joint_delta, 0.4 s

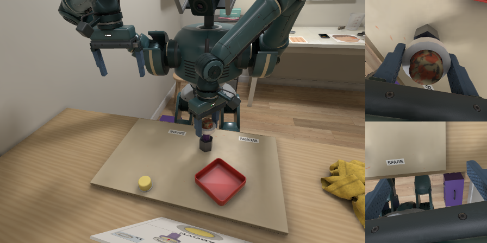R joints 154 50 -120 109 -47 100 -128, 343 -236 293, 0 0 -100, 0 -100 0, 110. L joints 145 2 -134 110 -33 51 107, 359 17 108, -1 0 -100, 71 -70 0, 58. Torso joints 252. Base. Camera 836 33 509, -77 -15 -61, -16 99 -5

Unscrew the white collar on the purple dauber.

L498502503502490499610515 B500500500
